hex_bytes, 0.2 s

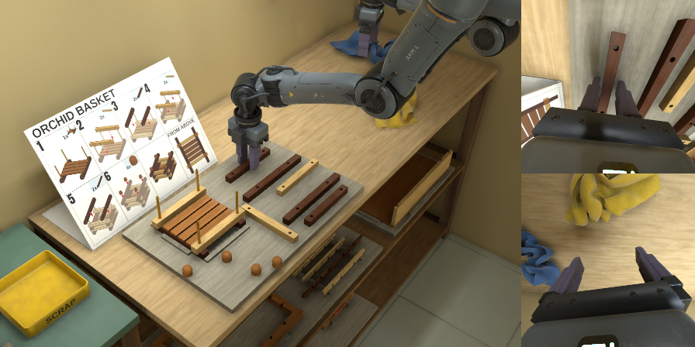R 318 784 1572, 0 100 0, -41 0 -91, 94. L -31 920 1186, 0 100 0, 77 0 -64, 30. Base. Camera 958, 0 63 78, 100 0 0

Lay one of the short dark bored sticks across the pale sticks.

8008008008008008000007FC800838800800800AE7800800800
